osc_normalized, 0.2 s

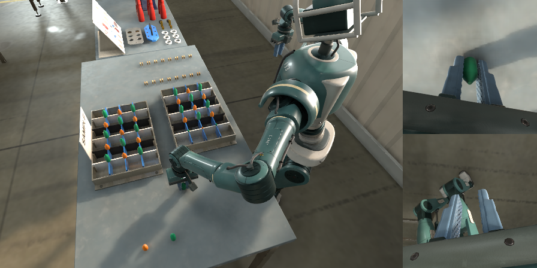R 267 -358 171, 0 0 -100, -38 -93 0, 24. L 288 501 16, 0 0 -100, 65 76 0, 18. Base. Camera -28 860 898, 35 -54 -76, -84 -54 0

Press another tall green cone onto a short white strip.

[0.000, 0.000, 0.000, 0.000, 0.000, 0.000, 0.57, 0.000, 0.000, 0.000, 0.000, 0.000, 0.000, 1.00, 0.000, 0.000, 0.000]
